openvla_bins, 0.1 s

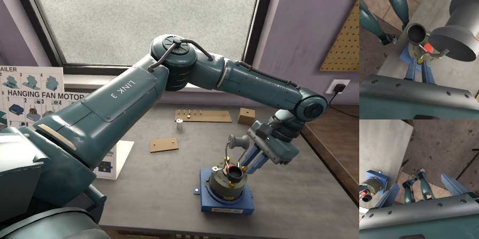R 396 169 177, 0 79 62, 57 51 -65, 110. L 193 132 450, -38 79 47, -28 -59 76, 15. Base. Camera 526, 0 -79 -61

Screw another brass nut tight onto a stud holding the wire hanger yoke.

128 128 128 128 128 128 255 128 129 128 127 151 146 1 128 128 128
